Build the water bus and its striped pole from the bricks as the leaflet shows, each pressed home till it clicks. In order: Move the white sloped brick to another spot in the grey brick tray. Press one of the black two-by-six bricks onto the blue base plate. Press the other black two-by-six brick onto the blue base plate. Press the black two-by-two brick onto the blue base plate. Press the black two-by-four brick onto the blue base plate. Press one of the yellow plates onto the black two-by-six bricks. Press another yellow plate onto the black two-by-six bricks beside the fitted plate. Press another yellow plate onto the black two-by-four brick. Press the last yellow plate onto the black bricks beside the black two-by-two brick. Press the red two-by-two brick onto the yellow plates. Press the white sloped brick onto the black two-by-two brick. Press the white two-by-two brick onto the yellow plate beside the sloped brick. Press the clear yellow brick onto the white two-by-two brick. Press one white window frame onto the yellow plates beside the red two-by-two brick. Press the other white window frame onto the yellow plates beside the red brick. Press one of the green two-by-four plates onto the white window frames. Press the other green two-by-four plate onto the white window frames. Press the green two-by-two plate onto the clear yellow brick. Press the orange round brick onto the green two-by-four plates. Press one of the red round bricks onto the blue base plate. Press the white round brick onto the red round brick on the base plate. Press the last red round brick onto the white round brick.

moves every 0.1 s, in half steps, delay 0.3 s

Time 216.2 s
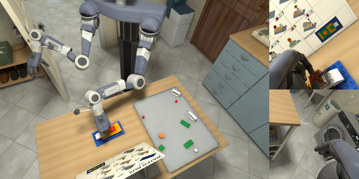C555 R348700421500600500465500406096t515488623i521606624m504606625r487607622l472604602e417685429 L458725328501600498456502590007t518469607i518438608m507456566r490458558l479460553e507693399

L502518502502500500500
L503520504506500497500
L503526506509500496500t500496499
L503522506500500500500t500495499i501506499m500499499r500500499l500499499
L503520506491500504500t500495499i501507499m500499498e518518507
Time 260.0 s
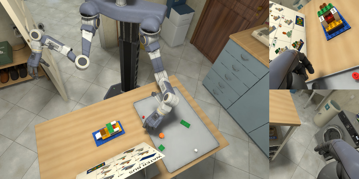C555 R349700421500600500465500406096t515488623i521606624m504606625r487607622l472604602e417685429 L532729341499600499576501565011t517471606i518435608m506456574r490460566l479461559e553711424

L603512515500488500500
L603512515500488500500
L601512516500490498500
L601512516500490498500
L597514516500490500500
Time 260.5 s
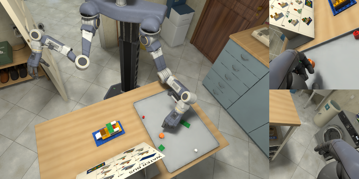C555 R349700421500600500465500406096t515488623i521606624m504606625r487607622l472604602e417685429 L561733345499600499569501573011t517471606i518435608m506456574r490460566l479461559e560711429

L586516514500490500500
L571520511500492498500
L551526509500494498500
L530528507
L513522504
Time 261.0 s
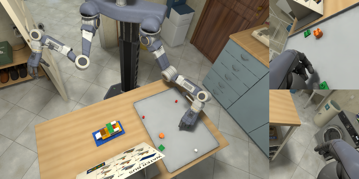C555 R349700421500600500465500406096t515488623i521606624m504606625r487607622l472604602e417685429 L587738348499600499562501579011t517471606i518435608m506456574r490460566l479461559e567706430

L502514502
L498506502
hold
Li499499501
hold
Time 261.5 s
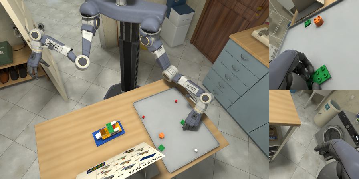C555 R349700421500600500465500406096t515488623i521606624m504606625r487607622l472604602e417685429 L593744349500600499560501580011t517471606i518435607m506456574r490460566l479461559e569705429

Lt500496500i500503501
Li500499501
Lt500496500
L498504502t500498499i500502499
Lt501496498i501505498m500500498r500499498l500500498
Lt501494497i501508497m500500497r500500497l501500497
Lm500500497
Li501507498m500500497r500500497l501499498
Lm500500497r500500497l500500498
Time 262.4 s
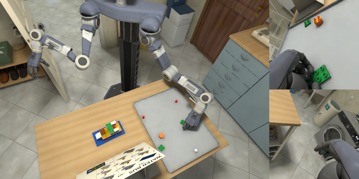C555 R349700421500600500465500406096t515488623i521606624m504606625r487607622l472604602e417685429 L593744349500600499560501580009t518470606i518435607m507456573r490460565l478461558e569705429

L499496504e505498505
L496486503m500500497r499500497l500500498
L484470501m500500497l500499498
L467460498500502500500t500497499i500503499m500500497r500499497l500499498
L442462497500506500500t500498499i500502499m500499498
L420468495500510500500m500500499r500498499
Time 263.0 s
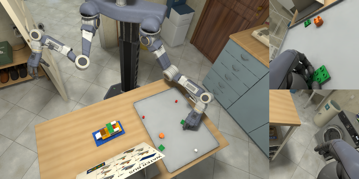C555 R349700421500600500465500406096t515488623i521606624m504606625r487607622l472604602e417685429 L593743349500600499560501580007t518469606i518437607m507456568r490460560l479461554e570705430

L405476491500512500500t500497499i501503499
L397480491500512500500m500500501r499499501l500500501
L395482491500512502500
L395482491500512502500
L395482491500512500500e480508490
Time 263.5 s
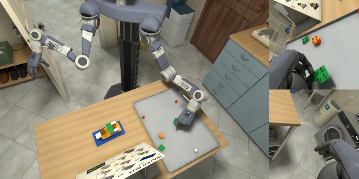C555 R349700421500600500465500406096t515488623i521606624m504606625r487607622l472604602e417685429 L576734347500600499565501576007t518469606i518437607m507456565r490458557l479460552e565708430

L394480489498512500500e481504487
L394480489498512502500
L395482491500512502500
L395482491500512500500
L395482491500512500500
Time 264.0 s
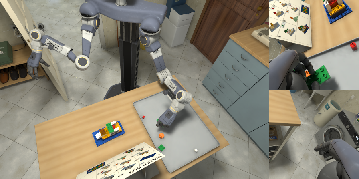C555 R349700421500600500465500406096t515488623i521606624m504606625r487607622l472604602e417685429 L547729344500600499574501568007t518469606i518437607m507455566r490458558l478459553e558711428

L395482491500512500500
L396482489498512500500
L396480489498512502500
L397482491500512502500e476480460
L399482493500512500500e474476458
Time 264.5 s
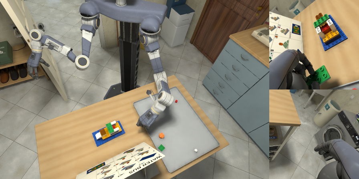C555 R349700421500600500465500406096t515488623i521606624m504606625r487607622l472604602e417685429 L517725341500600500581500559007t518469606i518437607m507455566r490458558l478459553e551710420

L405484491498512500500e470476461
L415488494498510500500i500503499
L430494495500508500500
L448506496500506502500
L465516498498504502500
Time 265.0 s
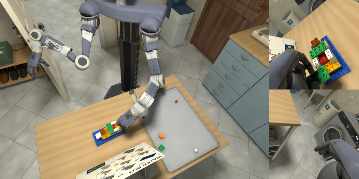C555 R349700421500600500465500406096t515488623i521606624m504606625r487607622l472604602e417685429 L489720338500600499587500549007t518469606i518437607m507455566r490458558l478459553e543705409

L482518501
L496514503
L502506502
L502502502
hold
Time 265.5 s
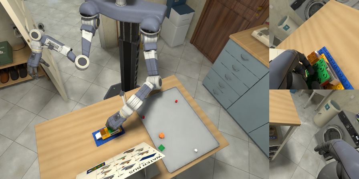C555 R348700421500600500465500406096t515488623i521606624m504606625r487607622l472604602e417685429 L476722337499600499590501544007t518469606i518437608m507455566r490458558l478459553e538703406

hold
hold
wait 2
L500502502500502500500
L498508502500504502500
L498508502
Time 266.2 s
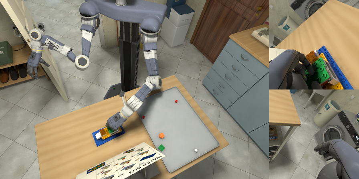C555 R349700421500600500465500406096t515488623i521606624m504606625r487607622l472604602e417685429 L476723337499600499590501544007t518469606i518437608m507455566r490458558l478459553e538703406

L500508502
L500516502
L501524504502500498500
L501528506503500493500i501504498
L501534506502500491500t500496499l501500499
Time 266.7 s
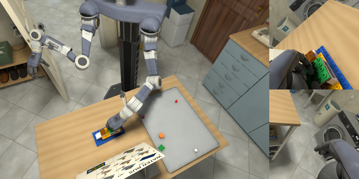C555 R349700421500600500465500406096t515488623i521606624m504606625r487607622l472604602e417685429 L476726337498600499590502543007t518469606i518437608m507455566r490458558l478459553e538704407

L501534506504500499500t500495499i501505499m500500499r500499499l500499499
L503530506508502509500t500494499i501506500m500500498r500499498l500499498
L501516504505502503500
L498502502499500494500t500493499i501508499m500500498
L498498502t500493498r500500499
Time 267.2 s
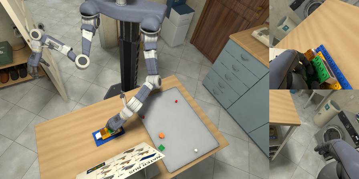C555 R349700421500600500465500406096t515488623i521606624m504606625r487607622l472604602e418685429 L476727337497600499590503543007t518469605i518436606m507455565r490458558l478459553e537704407

L501500504i501506498
hold
hold
Lt500494497i501505498
Lt500498499i500502499
Lt500501500i500499500
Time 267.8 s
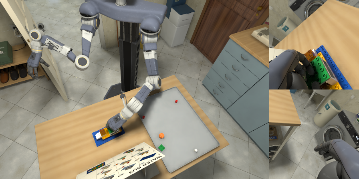C555 R348700421500600500465500406096t515488623i521606624m504606625r487607622l472604602e417685429 L476727336498600499590502543007t518469607i518438607m507455563r490457556l478459551e537705407

Lt500503500i500498500
Li500498500
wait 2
L498496502i500498501
L498492502
L500486502
L502484502m500500501r500500501l500500501
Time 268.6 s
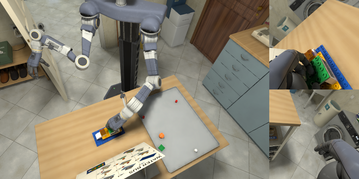C555 R349700421500600500465500406096t515488623i521606624m504606625r487607622l472604602e417685429 L476727337498600499590502543011t518472606i518436607m507455563r490457556l478459551e537705407

L502488502m500501504r500502502l501501502
Lm500500506r500501504l500501503
Lm500500506r500503504l500500504
Lm500500506r500501506l500501504
Lt500496500i500504500m500501506r500501506l501502505
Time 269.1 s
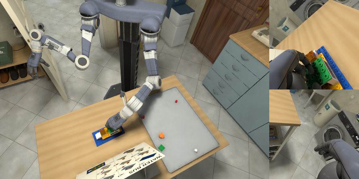C555 R349700421500600500465500406096t515488623i521606624m504606625r487607622l472604602e417685429 L476724337498600499590502543012t518472607i518434608m507456564r490458557l478459552e537704407

L500496502500498500500t500495500i500505500
L500494502500494500500i500505500
L500496502500486500500i501504500
L500498502500480500500
L500498502500474498500t500498500i500502500
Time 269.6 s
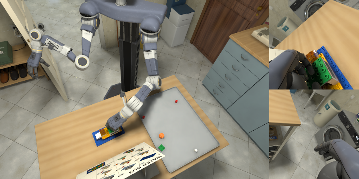C555 R349700421500600500465500406096t515488623i521606624m504606625r487607622l472604602e417685429 L476724337498600499590502544007t518469607i518437608m507457574r490460565l478461559e537704407

L500498502500468498500t500501499i500501499
L500498502500466500500t501496497i501506497m500500498r500499498l500499499
L500500502500464500500t500500499i500501499m499500500r500499500l501500500e498508509
L500498502500464500500t500496498i500504498m500500498r500499499l501499499
L500498502500466500500t499500502i499497502m500500501r500500501l500500501
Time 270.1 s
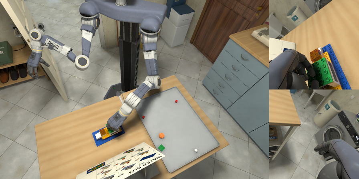C555 R349700421500600500465500406096t515488623i521606624m504606625r487607622l472604602e417685429 L476723336499600499579501562002t518466606i518441608m507457574r490460566l478461559e537706409

L498500502500466500500l500500501
L500500502500466498500
L500498502500468498500
L500498502500474500500
L500500502500478500500
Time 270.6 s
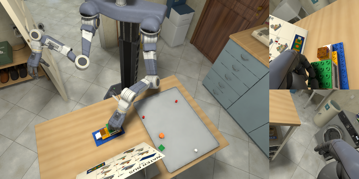C555 R349700421500600500465500406096t515488623i521606624m504606625r487607622l472604602e417685429 L476724336499600499554501584000t517464606i518443607m506457574r490460566l478461559e535709412

L501500504500484500500
L500500502500490500500
L502500502500494500500
L502500502
hold
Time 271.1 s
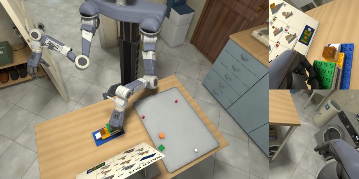C555 R348700421500600500465500406096t515488623i521606624m504606625r487607622l472604602e417685429 L476724337500600499533501595000t517464607i518442608m506457574r490460566l479461560e532709412

L500500502500500500500
hold
L500498502
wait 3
L500502502
L500508502
L503516504502500500500
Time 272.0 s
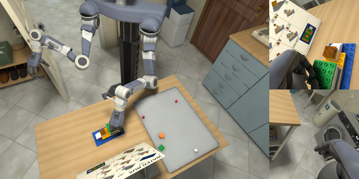C555 R348700421500600500465500406096t515488623i521606624m504606625r487607622l472604602e417685429 L476724337500600500530500595000t517464607i518442608m506457574r490460566l479461560e531709412

L503524506504500497500
L503530506507500495500
L503538507509500494500
L503538507504500499500t500501501
L503538507499500504500t501499501i500500502
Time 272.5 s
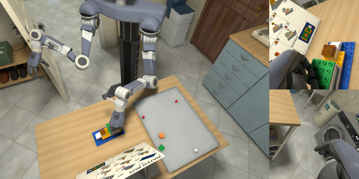C555 R348700421500600500465500406096t515488623i521606624m504606625r487607622l472604602e417685429 L476726337501600500530500595000t517464606i519442606m506457574r490460566l479461560e531710413

L503538507504500499500t501496499i500503500m500500498r500500498l500500498
L503534507511500492500t501492498i501506499m500500497r500500497l501500497
L501516506507500495500t501490497i501509498m500500497
L501498506502500500500t501492497i501509499m500500497r500500497l501499497
L501490508500500502500t500508504i499496505m500500502r500500502l500500502
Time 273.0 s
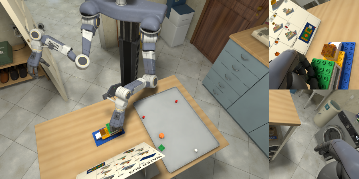C555 R348700421500600500465500406096t515488623i521606624m504606625r487607622l472604602e418685429 L476727336500600499530501596000t518461603i519442604m506457573r490460565l478461559e531711414

L501484506i499495505m500500502r500500502l500500502
L503480504498500500500t499507503i499495503e506490489
L500482502m500500502r500500502l500500502
L500486502l500500501
L500490502
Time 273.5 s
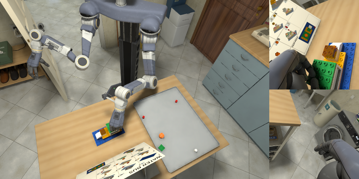C555 R349700421500600500465500406096t515488623i521606624m504606625r487607622l472604602e417685429 L476725337500600500530500596000t518463606i518442608m507457572r490460565l479461558e531710413

hold
hold
hold
L509496502500498500500t500506500i499493500
L519494505500494500500
L538498509500488500500
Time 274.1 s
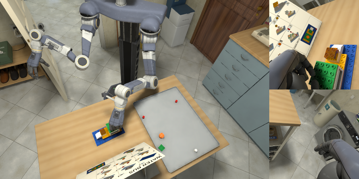C555 R348700421500600500465500406096t515488623i521606624m504606625r487607622l472604602e417685429 L476722337500600500530500596001t517465607i518441608m507457574r490460566l479461559e532709411

L561506511500480500500
L581512509500472500500t500501500
L593516507500468500500
L596516502500466500500
L595518494500464500500
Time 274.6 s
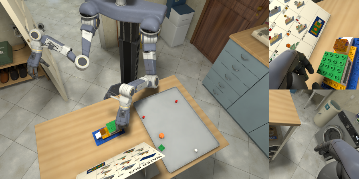C555 R348700421500600500465500406096t515488623i521606624m504606625r487607622l472604602e417685429 L486723338500600500518500598010t517471607i517434608m507457574r490460566l479461559e534711415

L593518487500464498500
L592518479500464498500
L586518472500464500500e515494495
L583518464500464500500e515488485
L583516456500464498500e512484475
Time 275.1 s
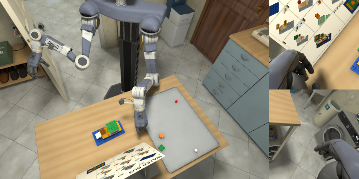C555 R349700421500600500465500406096t515488623i521606624m504606625r487607622l472604602e417685429 L512728336500600499484501599011t517471607i517434608m507457574r490460566l479461559e538716423

L580516450500464498500e510478468
L575518443498464498500
L570520440498466498500
L558522442498472500500
L545524449498476500500
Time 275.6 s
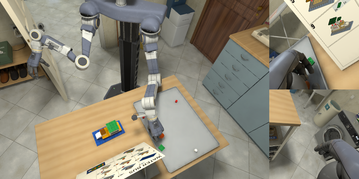C555 R349700421500600500465500406096t515488623i521606624m504606625r487607622l472604602e417685429 L535733324500600500451500587011t517472607i517434608m507457574r490460566l479461559e542712419

L530530466500484498500
L515532481500492498500
L505526493
L500514500498498500500
L498506502
